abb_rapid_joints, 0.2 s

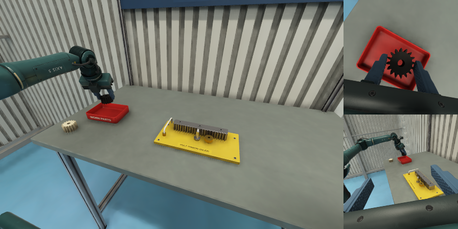R joints 37 39 22 120 -63 86 -21, 367 -228 295, 28 96 -7, 96 -27 10, 110. L joints 112 59 -110 65 -91 70 26, 602 514 103, 42 15 -89, 34 -94 0, 50. Torso joints 291. Base. Camera 114 29 382, 81 28 -52, 32 -95 0
T_ROB_R: MoveAbsJ [36.7,38.6,22.3,119.6,-63.3,86.4,-21.4], vmax, fine, tool0;
T_ROB_R: g_MoveTo 110.0;
T_ROB_L: MoveAbsJ [112.3,59.4,-110.2,65.5,-90.8,69.5,26.0], vmax, fine, tool0;
T_ROB_L: g_MoveTo 50.4;
Set_torso [290.7];
Set_base [0.0,0.0,0.0];

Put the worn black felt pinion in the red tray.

T_ROB_R: MoveAbsJ [36.6,38.6,22.3,119.5,-63.2,86.4,-21.5], vmax, fine, tool0;
T_ROB_L: MoveAbsJ [110.9,59.2,-110.9,63.4,-90.6,67.7,25.1], vmax, fine, tool0;
T_ROB_L: g_MoveTo 49.0;
Set_base [0.0,0.1,0.0];
